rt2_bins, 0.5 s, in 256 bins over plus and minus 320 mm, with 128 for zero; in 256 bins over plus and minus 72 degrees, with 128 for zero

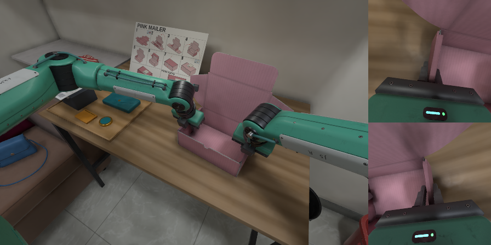R 643 -166 44, 34 4 -94, -4 -100 -6, 19. L 655 59 21, 33 -2 -94, -5 -100 0, 10. Base. Camera 228 -169 523, 61 38 -70, 53 -85 0

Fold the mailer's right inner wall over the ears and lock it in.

0 128 127 128 122 128 126 238 128 128 128 128 128 128 237 128 128 128
